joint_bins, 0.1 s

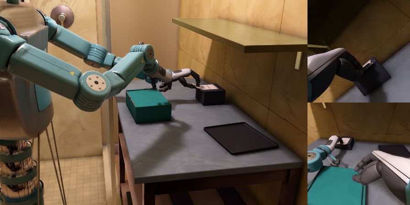R joints 65 6 -59 80 43 -65 79, 563 105 148, -15 64 -75, 97 -3 -22, 12, tips 15 33 124, 21 60 125, 4 60 125. L joints 58 24 -56 45 -50 -21 109, 772 307 83, 71 7 -70, -70 -8 -71, 0, tips 15 -43 121, 19 -56 124, 4 -58 125. Torso joints 313. Base. Camera 417 -1121 526, 10 93 -34, 99 -10 1

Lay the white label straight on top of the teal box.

128 128 128 128 128 128 128 31 128 128 128 128 128 128 128 128 128 128 128 128 128 128 128 128 0 128 128 128 128 128 128 128 128 128 128 128 128 128
